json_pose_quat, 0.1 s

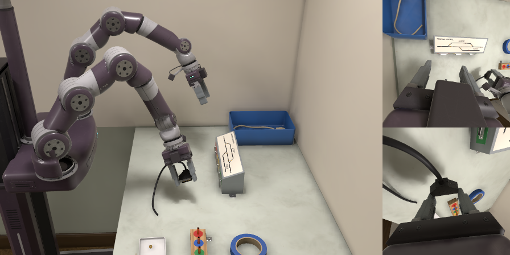R 479 -131 100, 29 -38 -88, 93 -9 34, 54. L 577 177 271, 39 -21 -89, -23 -96 13, 72. Base. Camera 404 -1249 958, 7 86 -50, 100 -8 0
{"right": {"position": [0.479, -0.131, 0.100], "rotation": [0.246, 0.738, 0.629, -0.015], "gripper": 0.054}, "left": {"position": [0.577, 0.177, 0.271], "rotation": [0.089, 0.968, -0.101, 0.212], "gripper": 0.072}, "base": [0.000, 0.000, 0.000]}

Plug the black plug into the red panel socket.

{"right": {"position": [0.484, -0.125, 0.116], "rotation": [0.249, 0.744, 0.616, 0.066], "gripper": 0.044}, "left": {"position": [0.568, 0.141, 0.291], "rotation": [0.119, 0.968, -0.089, 0.203]}}
